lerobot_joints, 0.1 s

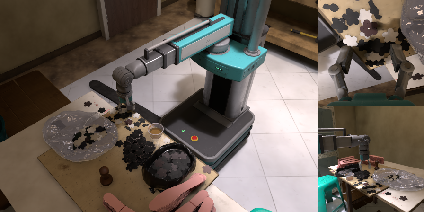R joints 4 48 76 0 -90 -69, 652 -43 110, 0 0 -100, 90 -43 0, 49. Torso joints 487. Camera 1201 710 1026, -51 -51 -70, -70 71 0
{"j1.pos": 4.2, "j2.pos": 48.4, "j3.pos": 75.6, "j4.pos": 0.2, "j5.pos": -90.1, "j6.pos": -68.7, "grip.pos": 70, "t1.pos": 487.2}

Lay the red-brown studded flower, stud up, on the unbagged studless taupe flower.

{"j1.pos": 4.2, "j2.pos": 48.4, "j3.pos": 75.7, "j4.pos": 0.1, "j5.pos": -90.1, "j6.pos": -68.7, "grip.pos": 70, "t1.pos": 459.3}
